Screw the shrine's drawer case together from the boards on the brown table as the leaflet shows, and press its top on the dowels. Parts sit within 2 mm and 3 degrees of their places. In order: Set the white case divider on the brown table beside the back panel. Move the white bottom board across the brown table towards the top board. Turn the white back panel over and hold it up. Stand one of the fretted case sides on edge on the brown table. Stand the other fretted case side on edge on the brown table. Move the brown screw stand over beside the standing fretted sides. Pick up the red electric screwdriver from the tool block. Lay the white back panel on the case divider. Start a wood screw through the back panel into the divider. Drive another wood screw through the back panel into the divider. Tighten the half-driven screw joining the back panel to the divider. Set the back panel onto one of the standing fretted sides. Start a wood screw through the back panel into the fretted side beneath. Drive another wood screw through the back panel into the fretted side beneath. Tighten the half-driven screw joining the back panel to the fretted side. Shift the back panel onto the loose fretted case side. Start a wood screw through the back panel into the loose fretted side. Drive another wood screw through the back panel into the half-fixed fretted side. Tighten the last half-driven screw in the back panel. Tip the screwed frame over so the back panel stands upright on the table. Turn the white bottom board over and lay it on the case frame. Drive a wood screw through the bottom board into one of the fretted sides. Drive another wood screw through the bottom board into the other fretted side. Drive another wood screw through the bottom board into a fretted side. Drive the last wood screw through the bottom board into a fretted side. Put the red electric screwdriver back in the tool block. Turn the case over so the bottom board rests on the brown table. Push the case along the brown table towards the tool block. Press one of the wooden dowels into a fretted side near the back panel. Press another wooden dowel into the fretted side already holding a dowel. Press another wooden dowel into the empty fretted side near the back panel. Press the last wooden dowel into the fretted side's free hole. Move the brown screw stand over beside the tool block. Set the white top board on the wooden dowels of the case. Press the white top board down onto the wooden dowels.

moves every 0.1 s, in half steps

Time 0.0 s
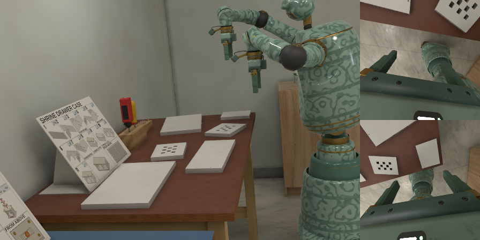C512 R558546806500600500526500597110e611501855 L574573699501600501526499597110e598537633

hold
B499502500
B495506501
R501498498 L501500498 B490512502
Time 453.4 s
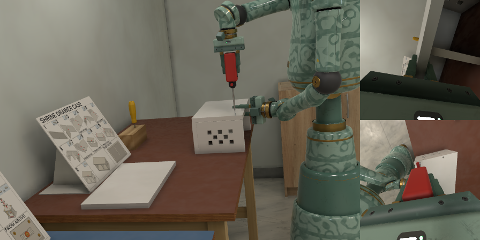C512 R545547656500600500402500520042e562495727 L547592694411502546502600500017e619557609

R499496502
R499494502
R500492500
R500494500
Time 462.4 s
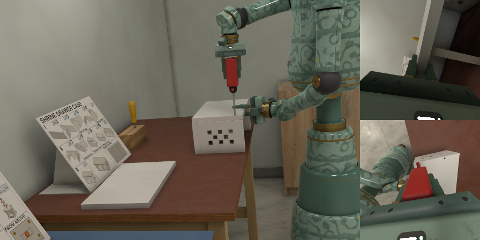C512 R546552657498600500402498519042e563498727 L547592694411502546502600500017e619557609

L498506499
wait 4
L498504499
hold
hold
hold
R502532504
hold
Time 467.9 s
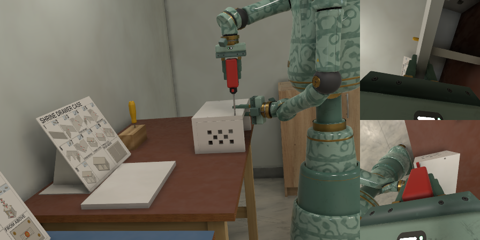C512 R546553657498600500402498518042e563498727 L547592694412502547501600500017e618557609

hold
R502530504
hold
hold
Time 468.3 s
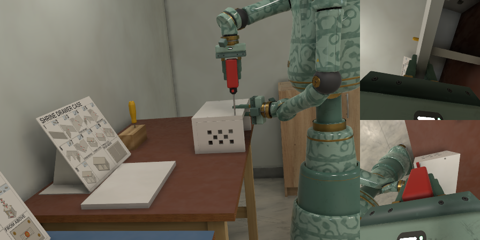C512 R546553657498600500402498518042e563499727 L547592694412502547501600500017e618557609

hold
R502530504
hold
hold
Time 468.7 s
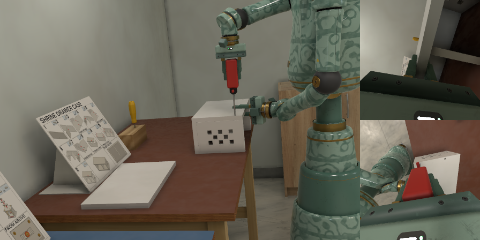C512 R546553657498600500402498518042e563499727 L547592694412501547501600500017e618557609

hold
R502530504 L500506500
hold
hold
R502532504
hold
R502530504
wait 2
R502524504 L500504500
R502516504
R500510503
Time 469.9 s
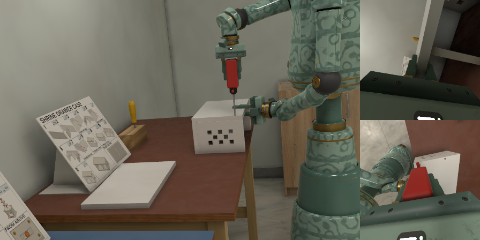C512 R546553657498600500402498518042e563499728 L547592694412501547501600500017e619557609

R502504501
R503502503
hold
hold
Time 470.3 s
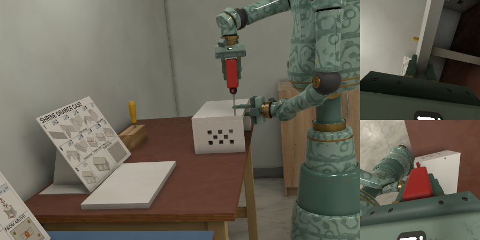C512 R546553657499600500402499520042e563498728 L547592694412501547501600500017e619557609

hold
hold
R502508501 L497506500
R502514501
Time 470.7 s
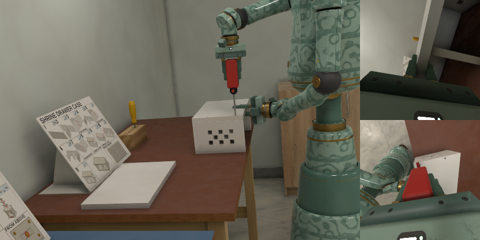C512 R546553657499600500402499520042e563498728 L548592694412501547501600500017e619557609

R500520503 L497504500
R500524503
R500528503
hold
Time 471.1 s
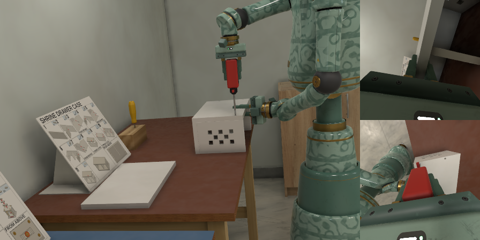C512 R546553657499600500402499518042e563498727 L548592694412501547501600500017e619557609

R500530503
hold
L497506500
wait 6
L497504500
hold
hold
hold
hold
hold
R500516503 L497506500
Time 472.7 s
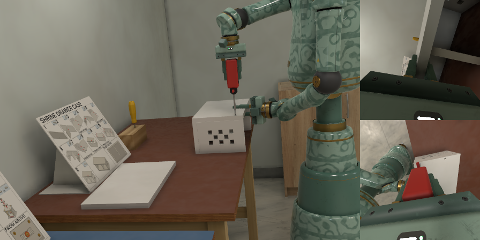C512 R546553657499600500402499518042e563498727 L548592694412501547501600500017e619557609

R500500506
R501466508
R501426514 L497504500
R501396524
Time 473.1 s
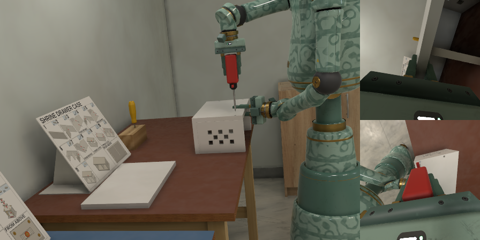C512 R546546658500600500402500520042e562493729 L547592694412502547502600500017e619557609

R500390534
R500406555 L497502500
R502430578e506456570
R504460600 L499504502
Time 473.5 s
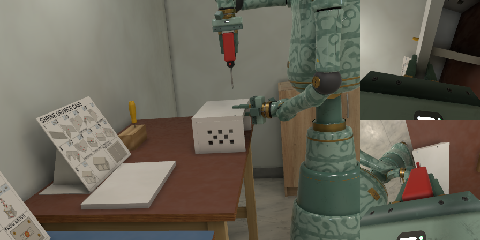C512 R546527669500600500402500520042e561479740 L547592694412502547502600500017e619557608

R504484616
R505494624
R506498629
R506498629e556512608
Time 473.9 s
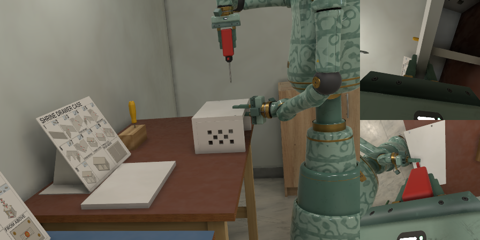C512 R547526694500600500402500520042e569479764 L547592694412502547502600500017e619557608

R506498629
R506498629501500498500
R505498627
R505498627
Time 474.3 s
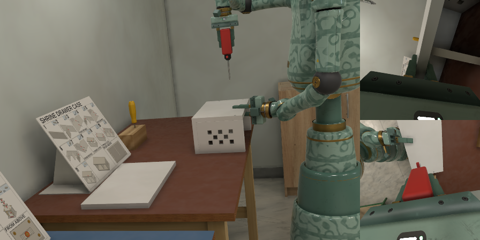C512 R549526721500600500402500520042e583481784 L547592694412502547502600500017e619557609

R506498629
R506498629
R506498629e585514551
R506498629e580510542
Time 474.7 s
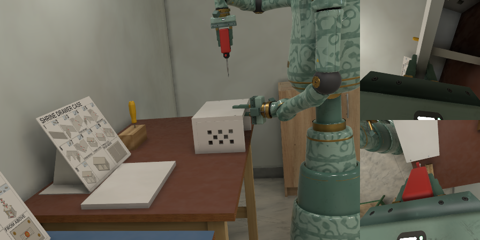C512 R550526748500600500402500520042e601483797 L547592694412501547501600500017e619557609

R506498629
R505498627 L500506500
R505498627
R506500626
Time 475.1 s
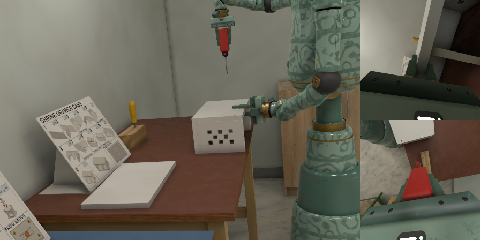C512 R551526774500600500402500520042e616483803 L547592694412502547502600500017e619557609

R506508620 L500504500
R505534602
R505562578
R505590556
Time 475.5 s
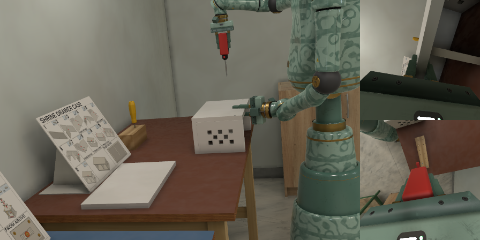C512 R552533796500600500402500520042e623485805 L547592694412501547501600500017e619557609

R504606545
R505616538
R503614534
R502606528
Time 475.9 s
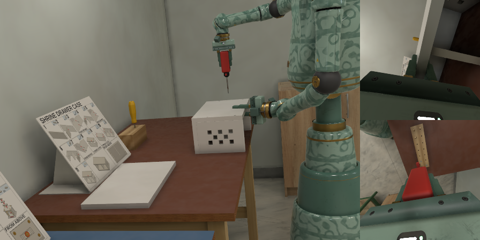C512 R552554803500600500402500520042e624491804 L547592694412501547501600500017e619557609

R502590520
R502562510
R500536503500498500500
R500514500
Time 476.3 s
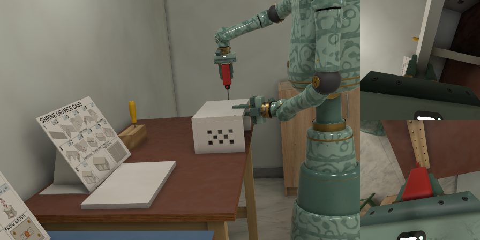C512 R552572807500600500402500520042e622496803 L547592694412501547501600500017e619557609

hold
R500498497
hold
hold
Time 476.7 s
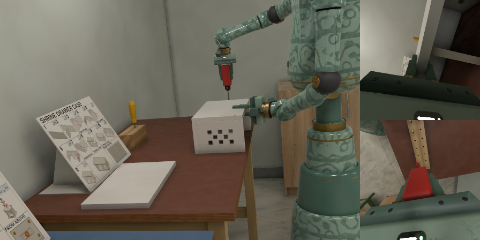C512 R552572807500600500402500520042e622497803 L547592694412501547501600500017e619557609

hold
hold
hold
hold
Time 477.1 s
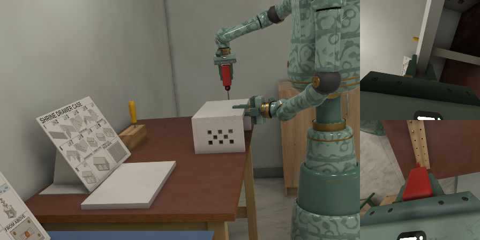C512 R552572807500600500402500520042e622497803 L547592694412501547501600500017e619557609

hold
hold
hold
hold
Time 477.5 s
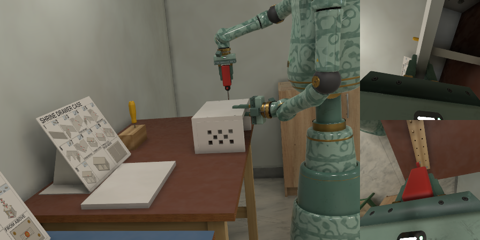C512 R552572807500600500402500520042e622497803 L547592694412501547501600500017e618557609

hold
R500508500
R500516500
R501520498
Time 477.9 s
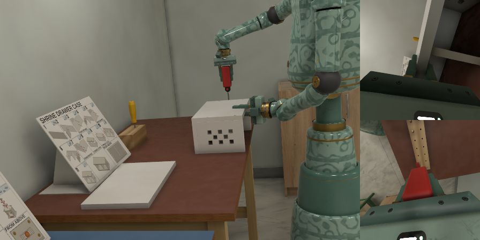C512 R552574807500600500402500520042e621498802 L547592694412501547501600500017e618557609

R501516498
R500510500
R500502500
hold
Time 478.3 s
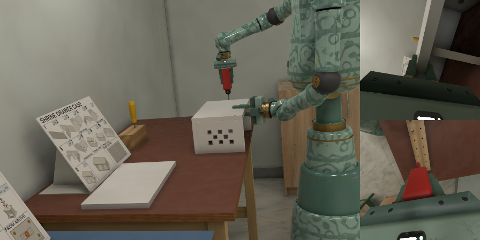C512 R552577807500600500402500520042e621499802 L547592694412501547501600500017e619557609

hold
hold
R500498500
R500502500
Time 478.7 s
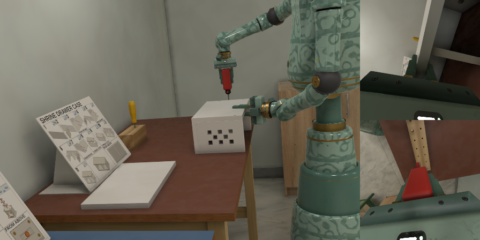C512 R552577807500600500402500520042e621499802 L547592694412501547501600500017e618557609

R501504498
R501504498
R500504500
hold
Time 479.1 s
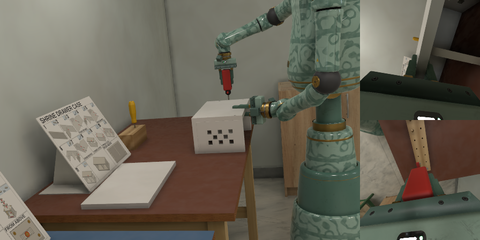C512 R552578807500600500402500520042e621499802 L547592694412501547501600500017e618557609

hold
L500506500
hold
hold
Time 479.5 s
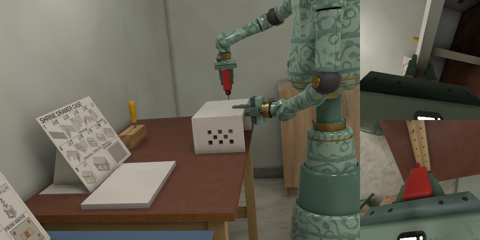C512 R552578807500600500402500520042e620499802 L547592694412501547501600500017e618557609

L500504500
hold
L498502499
hold
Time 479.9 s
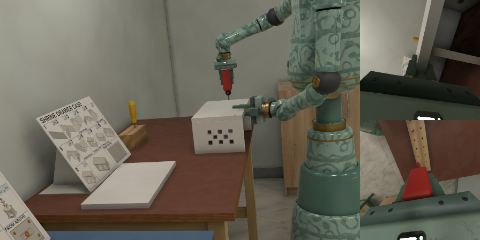C512 R552578807500600500402500520042e620499802 L547592694412501547501600500017e618557609

R500498500
R500488500 L500504500
R498474499
R498446499
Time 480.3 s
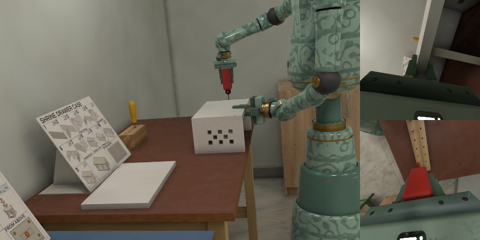C512 R552576807500600500402500520042e621499802 L547592694412502547502600500017e618557609

R500422497
R496404489
R494396476500502500500
R488390461
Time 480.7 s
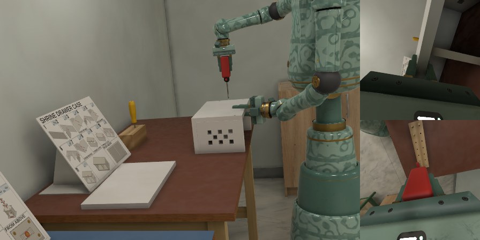C512 R552561805500600500402500520042e624492804 L547592694412502547502600500017e618557609

R486390449
R481412426
R477440407
R471468389
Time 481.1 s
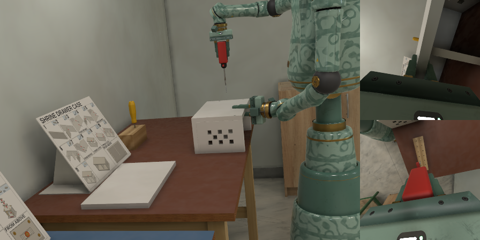C512 R548540790500600500402500520042e620488804 L547592694412501547501600500017e618557609

R469486376
R469496369
R471496370
R471498370
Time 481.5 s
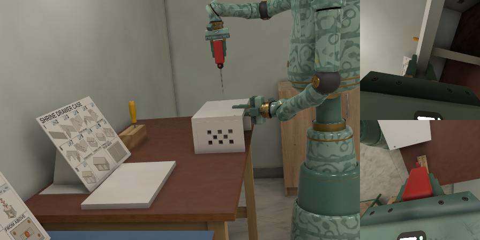C512 R542539764500600501402500520042e605491798 L547592694412501547501600500017e618557609

R470498372
R470496372
R470496372
R471496373
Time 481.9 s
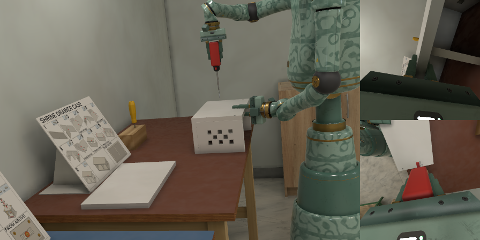C512 R536539737501600501402500520042e588492786 L547592694412502547502600500017e618557609

R471498373
R471498373
R470498372
R470496372
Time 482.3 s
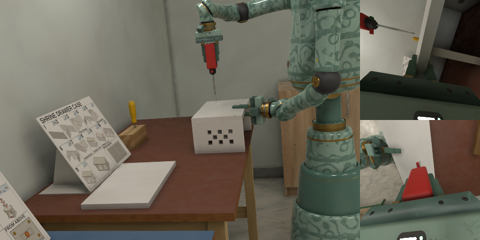C512 R530539713501600501402501520042e572491768 L547592694412501547501600500017e618557609

R470496372
R470496372
R471498373
R473498377e479504377
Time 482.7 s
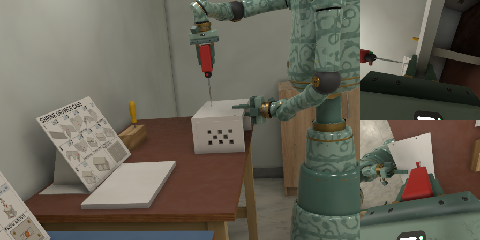C512 R523539683501600501402501520042e562489743 L547592694412501547501600500017e618557609

R475498384
R479498411
R485496443
R492496475
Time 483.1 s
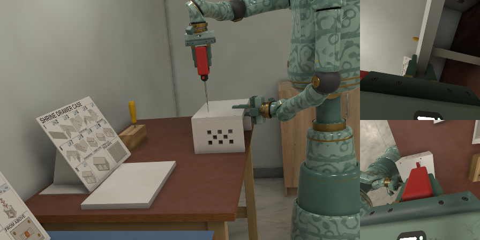C512 R519539663501600501402501520042e561489722 L547592694412501547501600500017e618557609

R498498493
hold
hold
hold
hold
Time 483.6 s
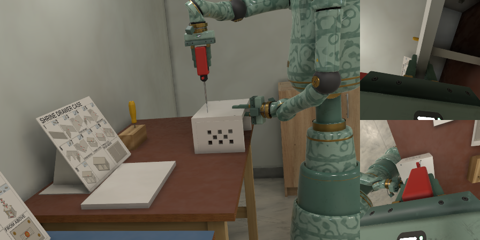C512 R519539662501600500402501520042e561489721 L547592694412501547501600500017e618557609

hold
hold
hold
hold
